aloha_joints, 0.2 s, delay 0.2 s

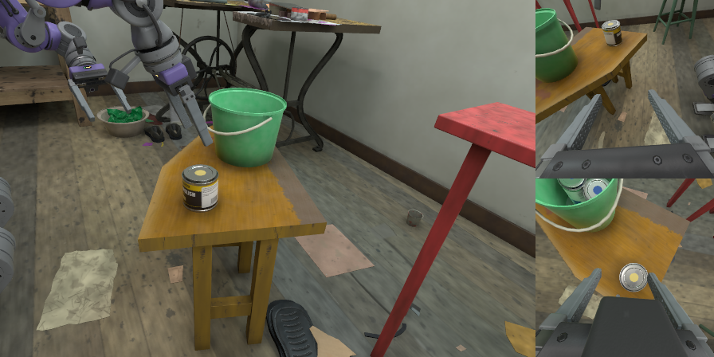R joints 2 17 113 1 53 -4, 563 -189 156, 39 0 -92, 3 -100 1, 80. L joints 15 33 137 59 86 73, 463 118 96, 17 -81 -57, -98 -16 -6, 80. Torso joints 13. Camera 331 -726 409, 53 67 -52, 82 -57 11
[0.270, 0.569, 2.398, 1.033, 1.497, 1.267, 1.00, 0.027, 0.293, 1.964, 0.024, 0.926, -0.067, 1.00, 0.013]

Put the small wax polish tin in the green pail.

[0.270, 0.569, 2.398, 1.032, 1.496, 1.267, 1.00, 0.067, 0.263, 2.052, 0.022, 0.944, -0.011, 1.00, 0.013]
